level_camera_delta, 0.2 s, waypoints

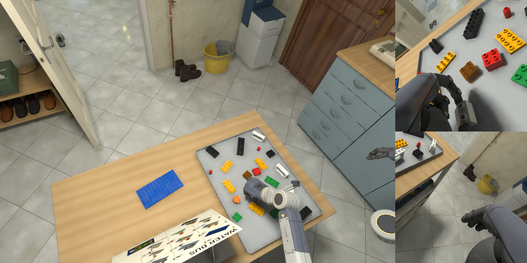R 780 804 405, 0 100 0, -54 0 84, 96, tips 15 -12 123, 21 106 124, 4 106 125, -13 107 122, -28 104 102. L 277 958 350, 0 100 0, 56 0 -83, 16, tips 17 -25 107, 22 -66 109, 6 -45 62, -10 -43 56, -22 -41 51. Base. Camera 1845, 3 82 58, 100 -4 0

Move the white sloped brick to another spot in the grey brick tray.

R500500500 L501508511501505500485t502482492i499518490m500501501r500500500l500500500
